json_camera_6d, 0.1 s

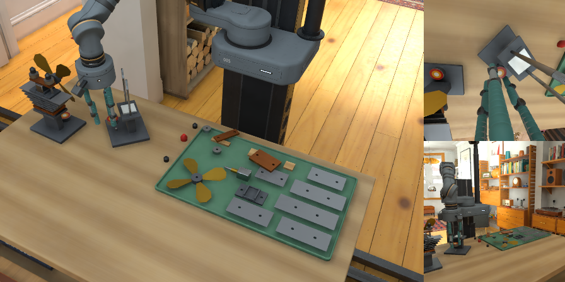R -315 -70 1303, 1 73 68, 94 -24 24, 42. Base. Camera 899, 3 -74 -67
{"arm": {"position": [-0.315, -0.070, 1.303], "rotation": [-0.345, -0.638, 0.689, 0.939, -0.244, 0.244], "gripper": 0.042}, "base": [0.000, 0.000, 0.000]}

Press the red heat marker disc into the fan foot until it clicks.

{"arm": {"position": [-0.313, -0.066, 1.307], "rotation": [-0.346, -0.637, 0.689, 0.938, -0.244, 0.245], "gripper": 0.034}, "base": [0.000, 0.000, 0.000]}
